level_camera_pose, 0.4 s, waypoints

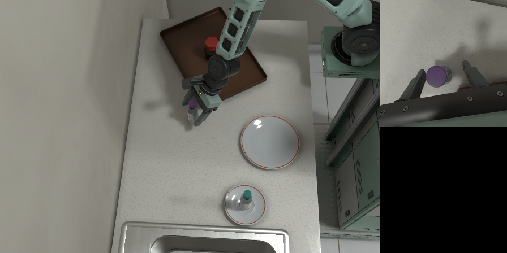R -62 1223 609, -46 85 -24, -46 0 89, 76. Camera 1285, -5 91 41, 100 6 0
R485806402454585476454500589076

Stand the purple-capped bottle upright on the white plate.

R485806402454585476454500589036
